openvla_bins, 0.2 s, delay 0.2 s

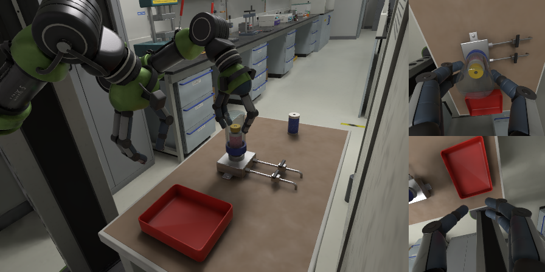R -105 24 467, 9 88 47, -70 39 -60, 30, tips 0 -24 145, 12 23 147, -12 23 147. L 80 -30 632, 9 88 47, 67 29 -68, 45, tips 0 30 145, 12 -31 147, -12 -31 146. Camera 410, -9 -88 -47

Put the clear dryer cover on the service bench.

128 128 128 128 128 128 61 128 128 128 128 128 128 128 128 128 127 110 118 131 153 141 60 128 128 128 128 128 128 128 128 128
